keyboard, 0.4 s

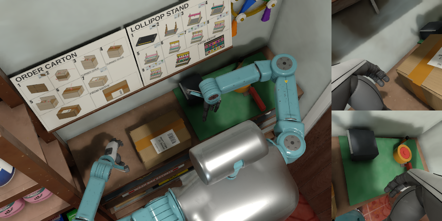R 116 1412 654, -15 89 -42, 50 44 75, 70, tips 15 4 125, 21 89 126, 4 89 125. L -266 1476 498, 23 97 12, 17 8 -98, 71, tips 15 -4 125, 21 -89 126, 4 -89 126. Base. Camera 1648, -5 90 43, 100 5 0

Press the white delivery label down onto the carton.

esc
